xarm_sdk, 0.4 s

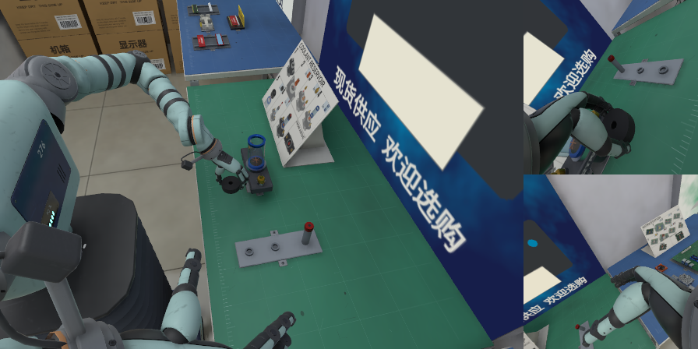R 363 -304 528, 44 75 -48, 71 -63 -33, 81, tips 13 -10 103, 18 89 104, 3 90 105. L 414 190 100, 0 0 -100, -93 37 0, 48, tips 13 -8 104, 20 -69 105, 5 -69 105. Base. Camera 352 -412 801, 17 65 -74, 98 -22 3
right.set_servo_cartesian([362.7, -303.6, 528.3, -145.5, -54.2, 19.3])
right.set_gripper_position(850)
right.move_thumb(12.6, -10.3, 103.3)
right.move_index(17.8, 89.0, 104.3)
right.move_middle(3.4, 89.6, 105.3)
left.set_servo_cartesian([413.8, 189.8, 100.2, -179.9, 0.2, -111.5])
left.set_gripper_position(508)
left.move_thumb(12.6, -8.0, 104.4)
left.move_index(20.4, -69.0, 105.4)
left.move_middle(5.5, -68.5, 105.0)
base.move(0.0, 0.0, 0.0)

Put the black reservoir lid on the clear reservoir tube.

right.set_servo_cartesian([362.8, -303.5, 528.3, -145.5, -54.1, 19.2])
left.set_servo_cartesian([435.6, 209.9, 173.9, -180.0, 0.5, -94.3])
left.set_gripper_position(351)
left.move_thumb(13.5, -20.1, 103.4)
left.move_index(19.3, -62.4, 104.6)
left.move_middle(5.4, -63.3, 104.0)
